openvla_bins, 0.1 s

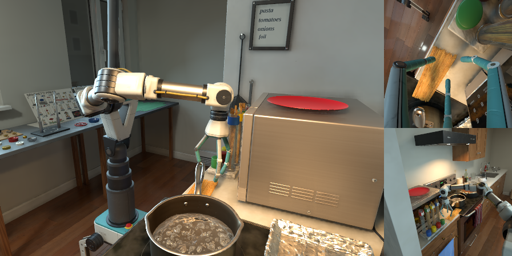R 77 167 890, -7 97 23, 92 16 -37, 74, tips 0 -44 200, 38 22 200, -38 21 200. Base. Camera 1384, 2 -96 -29

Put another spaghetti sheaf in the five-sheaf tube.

128 128 128 128 127 129 109 128 128 128 128 128 128 128 128 128 128 128 128
